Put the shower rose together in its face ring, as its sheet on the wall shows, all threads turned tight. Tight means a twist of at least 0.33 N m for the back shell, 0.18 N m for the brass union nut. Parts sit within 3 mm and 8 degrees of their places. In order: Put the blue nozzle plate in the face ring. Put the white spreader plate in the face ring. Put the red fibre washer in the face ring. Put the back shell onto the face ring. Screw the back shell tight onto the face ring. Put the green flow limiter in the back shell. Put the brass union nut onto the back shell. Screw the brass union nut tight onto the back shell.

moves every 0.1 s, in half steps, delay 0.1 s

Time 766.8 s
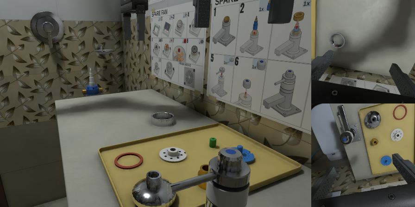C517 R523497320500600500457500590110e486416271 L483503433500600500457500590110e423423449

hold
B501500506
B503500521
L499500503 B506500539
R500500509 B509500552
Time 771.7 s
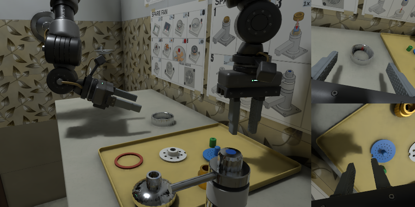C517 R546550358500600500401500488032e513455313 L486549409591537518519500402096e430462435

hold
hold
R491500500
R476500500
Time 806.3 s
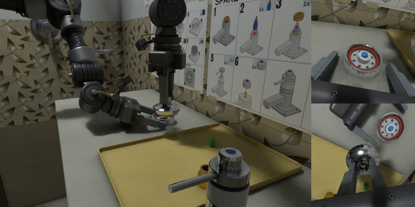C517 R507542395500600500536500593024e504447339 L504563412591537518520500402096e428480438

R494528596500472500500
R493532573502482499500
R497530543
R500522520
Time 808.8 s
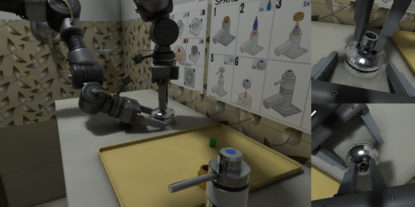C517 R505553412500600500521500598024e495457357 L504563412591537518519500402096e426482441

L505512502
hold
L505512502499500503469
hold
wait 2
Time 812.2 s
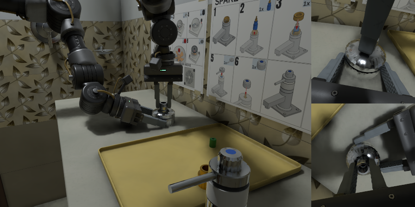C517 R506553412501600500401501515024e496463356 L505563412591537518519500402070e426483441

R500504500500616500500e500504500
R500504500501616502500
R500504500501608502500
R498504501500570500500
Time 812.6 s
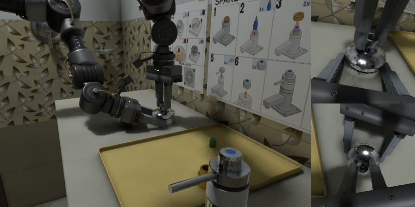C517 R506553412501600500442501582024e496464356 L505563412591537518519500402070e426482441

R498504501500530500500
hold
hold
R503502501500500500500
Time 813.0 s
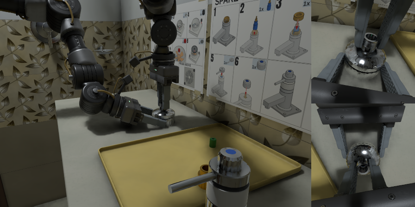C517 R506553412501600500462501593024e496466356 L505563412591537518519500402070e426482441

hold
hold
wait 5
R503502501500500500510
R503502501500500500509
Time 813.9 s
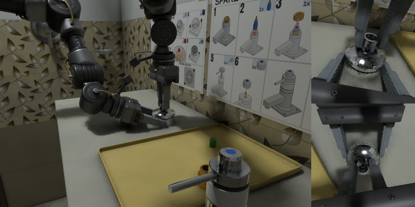C517 R506553412501600500462501593024e496466355 L505563412591537518519500402070e426482441

hold
hold
hold
R501502502499470503500e498484505
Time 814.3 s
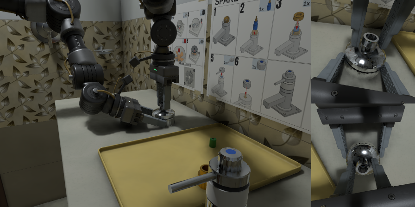C517 R506553412501600500462501592033e496466355 L505563412591537518519500402070e426482441

R498504501499426503500
R500504500501394502500e495468504
R500502500500384500500
R503500501500382500500
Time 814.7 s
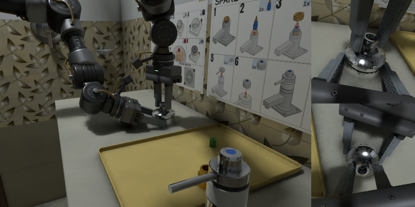C517 R505553412500600500421500561033e496460356 L505563412591537518519500402070e426482440

R500504500498382501500
R503502503500382500500
R503502503500382500500
R503502501500384500500
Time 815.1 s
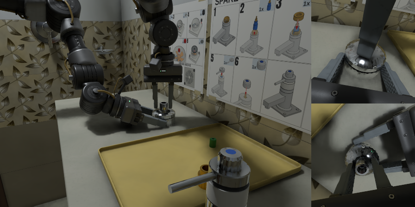C517 R505554412501600500400501493033e495457357 L505563412591537518519500402070e426482441

R503500501498384501500e498492501
R502502499498382501500e501500497
R503502501498382501500e503502497
R503500501500382500500
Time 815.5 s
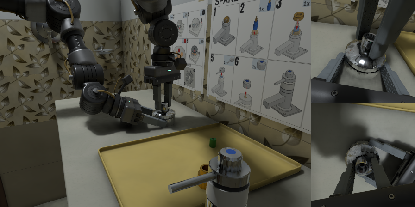C517 R505554412500600500437500422033e494455358 L505563412591537518519500402070e426482441

R503500501500384500500e500498500
R503500501500382500500e500500500
R503502501499382503500e500502500
R503502501498384501500e500500500
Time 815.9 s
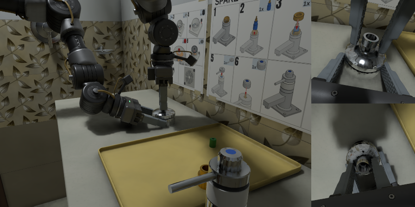C517 R505553412501600500515500401033e494455358 L505563412591537518519500402070e426482441

R503502501500384500500e500500500
R503502501500382500500e500498500
R503502501500382500500e500502500
R501502502500382500500e500504500
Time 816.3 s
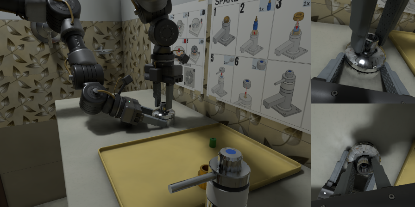C517 R505553412501600500582499443033e494454358 L505563412591537518519500402070e426482441

R502502499498382501500e500500500
R502500499498382501500e500498500
R503500501499382503500e502504499
R503502501501382502500e500502500
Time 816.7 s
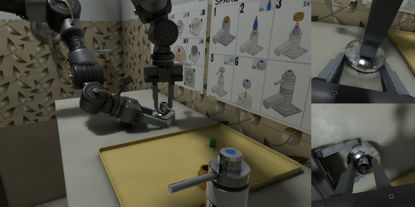C517 R505553412501600500597499522033e494454358 L505563412591537518519500402070e426482441

R503504501500382500500e500498500
R501502502500382500500
R501500502498384501500
R503502501498410501500
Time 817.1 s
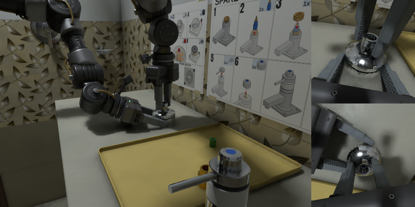C517 R505553412501600500550500587033e493454358 L505563412591537518519500402070e426482441

R503502501500454500500
hold
hold
hold
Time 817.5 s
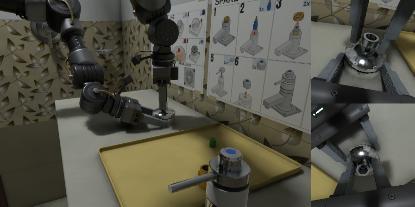C517 R505553412501600500511500599033e492451359 L505563412591537518519500402070e426482441

hold
hold
R503504501
hold
hold
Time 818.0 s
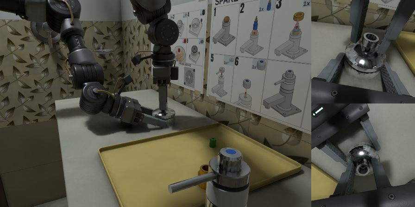C517 R505553412501600500512500599033e492451359 L505563412591537518519500402070e426482441

hold
R501502502500500500467
hold
hold
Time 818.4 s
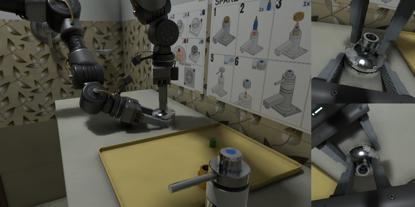C517 R505553412501600500512500599029e492451359 L505563412591537518519500402070e426482441

R503502503
R503502503501510502500
R503502503501550502500
R503502503500590500500
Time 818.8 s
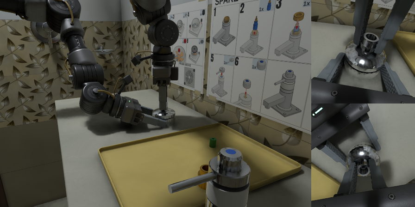C517 R505553412501600500514500599024e492451359 L505563412591537518519500402070e426482441

R503502503500610500500
R503502501500616500500
R503502501500616500500
R503502501502616499500
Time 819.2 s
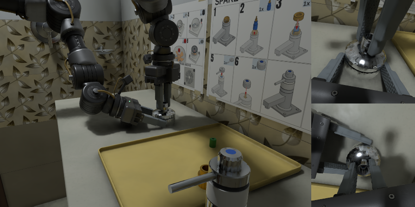C517 R505554412501600499574500567024e494456358 L505563412591537518519500402070e426482441

R501502502502616499500
R500502500501616502500
R500502500501614502500
R500502500500614500500e501512497
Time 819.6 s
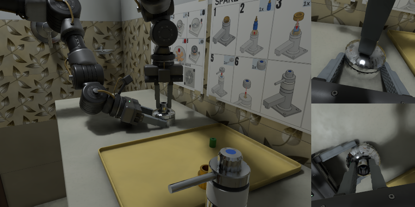C517 R506554412501600500598499483024e496463356 L505563412591537518519500402070e426482441

R498502501500614500500e501500502
R498502501500614500500e498498501
R498502501500614500500e498498501
R498502501501614502500e502498499
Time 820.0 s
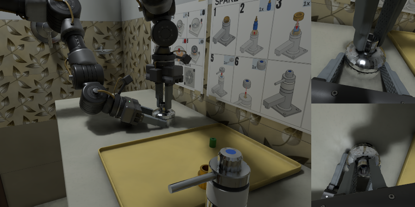C517 R506554412501600500564499423024e496463356 L505563412591537518519500402070e426482441

R496502502501614502500e500496500
R497502503501614502500e501500502
R497502503500616500500e496504502
R497502503500614500500e499504503
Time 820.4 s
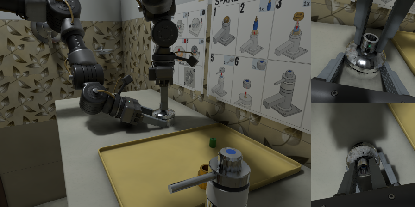C517 R506554412501600500489500401024e496463356 L505563412591537518519500402070e426482441

R497502503501614502500e500498500
R498502505501614502500e499500503
R498502505501614502500e499500503
R498502505502616499500e500498500
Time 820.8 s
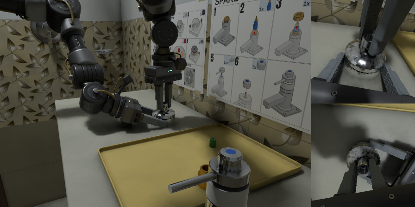C517 R506554411501600499415500447024e496464356 L505563412591537518519500402070e426482441

R498502505502616499500e502500499
R499502507503614501500e499500498
R501502506501614502500e497500503
R501502506503616501500e501496502
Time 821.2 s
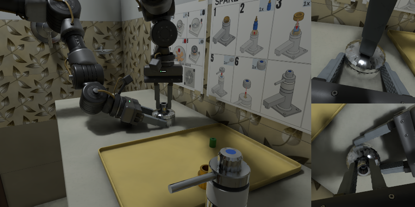C517 R506554411501600499401501515024e496463356 L505563412591537518519500402070e426482441

R501502506502616499500 Le498506501
R501502506502604499500e504512498
R502502504500566500500
hold
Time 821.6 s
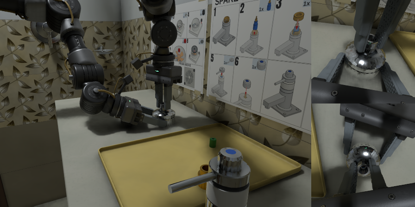C517 R505554412501600499441501581024e496465356 L505563412591537518519500402070e426483441

hold
R502502504500500500510
R502502504500500500509
hold
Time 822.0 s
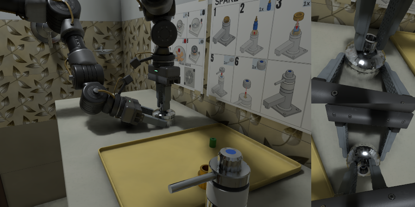C517 R505554412500600499451501587024e496465356 L505563412591537518519500402070e426483441

hold
hold
R502500499500472500500
R503500501501430502500
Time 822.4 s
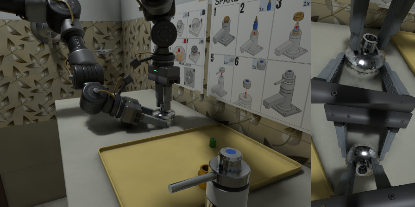C517 R505554412501600499445501584033e496465356 L505563412591537518519500402070e426483441

R503502501501398502500
R501502502500388500500
R500502500500388500500e495470504
R502500499500388500500
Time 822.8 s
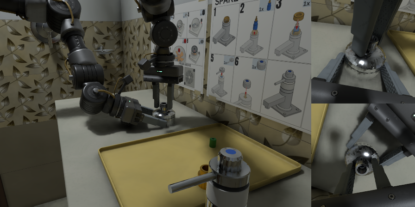C517 R505554412500600500403500525033e495460357 L505563412591537518519500402070e426483441

R504502498498388501500
R503500501498388501500
R503500501500388500500
R503502501500388500500e500492500
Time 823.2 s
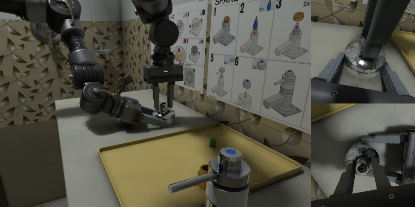C517 R505554412500600500414500448033e494455358 L505563412591537518519500402070e426483442

R503502501500388500500e502502499
R503504501500388500500e502504499
R502502499500388500500e500502500
R502500499498388501500e500500500
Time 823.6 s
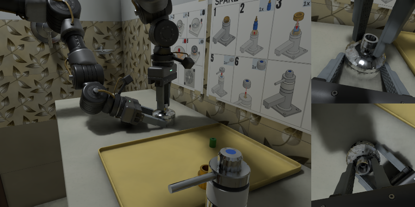C517 R505554412501600500466500406033e494455358 L505563412591537518519500402070e426483441

R503500501498386501500e500500500
R503502501500388500500e500502500
R501502502500388500500e500498500
R501502502500388500500e500500500
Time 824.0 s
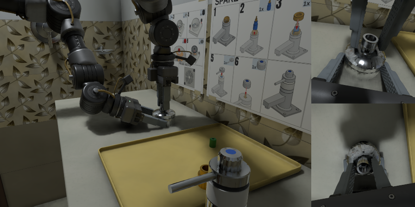C517 R505554412501600500552499414033e494455358 L505563412591537518519500402070e426483441

R503502501498386501500
R503502501499388503500e500498500
R503500501501388502500e503502497
R503502501500388500500e503502497
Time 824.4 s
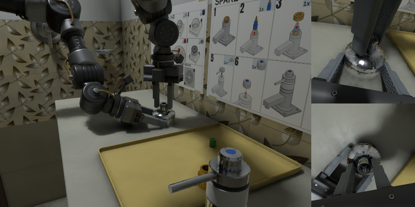C517 R505554412500600500594500467033e493455359 L505563412591537518519500402070e426483441

R502500499500386500500e500500500
R500500500498386501500e500498500
R503500501500386500500e500502500
R503504501500388500500e500502500
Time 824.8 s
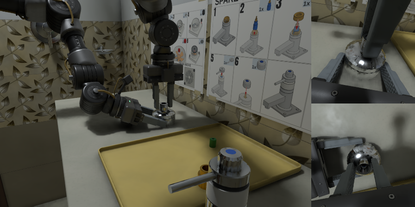C517 R505553412501600500590500544033e494455358 L505563412591537518519500402070e426483441

R503502501500416500500
R502502499498458501500e500502500
hold
R503502501501498502500
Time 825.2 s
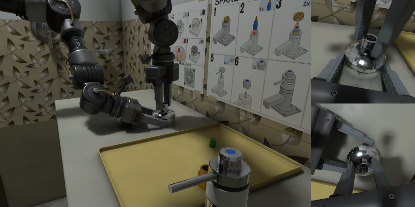C517 R505553412501600500559500581033e494455358 L505563412591537518519500402070e426483441

hold
R501502502500500500500
hold
hold
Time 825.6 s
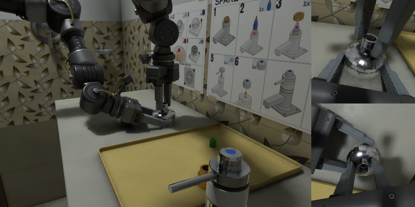C517 R505553412501600500559500581033e494455358 L505563412591537518519500402070e426483441

R503502501500500500467
hold
hold
hold
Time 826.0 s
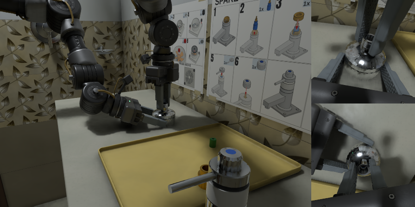C517 R505554412501600500559500581024e494455358 L505563412591537518519500402070e426483441

R502502499500510500500
R503502501500546500500
R503502501500584500500
R502502499501606502500
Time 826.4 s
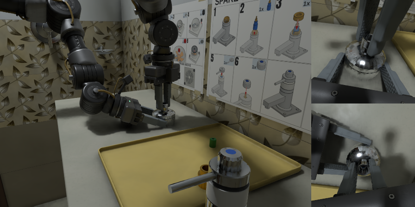C517 R505554412501600500574499568024e494456358 L505563412591537518519500402070e426483441

R502502499501608502500
R502502499501608502500
R500502500500610500500
R499502498500608500500e503516497
